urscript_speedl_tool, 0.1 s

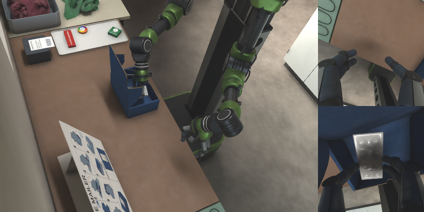R 58 1133 886, -3 100 2, -24 -2 97, 51, tips 0 -35 145, 12 33 146, -12 33 146. L 273 1048 563, -12 98 -13, -71 0 70, 66, tips 0 42 146, 12 -41 147, -12 -41 147. Base. Camera 1223, 11 81 58, 99 -14 0

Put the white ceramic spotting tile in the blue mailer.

speedl(in_tool([-0.006, -0.003, 0.165, 0.00, 0.00, 0.00]), a=5) # right
rq_move(182) # right
set_thumb([0.000, 0.000, 0.000]) # right
set_index([0.000, 0.000, 0.000]) # right
set_middle([0.000, 0.000, 0.000]) # right
speedl(in_tool([0.000, 0.000, 0.000, 0.00, 0.00, 0.00]), a=5) # left
rq_move(122) # left
set_thumb([0.000, 0.000, 0.000]) # left
set_index([0.000, 0.000, 0.000]) # left
set_middle([0.000, 0.000, 0.000]) # left
set_base([0.000, 0.000, 0.00])
